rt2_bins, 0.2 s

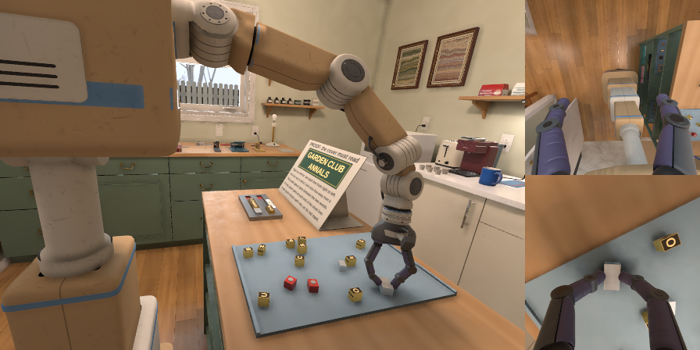R -155 -674 31, -15 8 -99, 48 88 0, 18, tips 0 -18 145, 0 16 145. L 400 89 401, 0 0 -100, 0 -100 0, 126, tips 0 75 146, 0 -74 147. Base. Camera -535 -234 416, 92 -28 -27, -28 -96 6

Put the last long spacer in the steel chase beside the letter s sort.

0 128 128 142 128 128 128 248 128 126 129 128 130 129 128 128 128 128 128 128 0 128 128 128 128 128 128 128 128 128
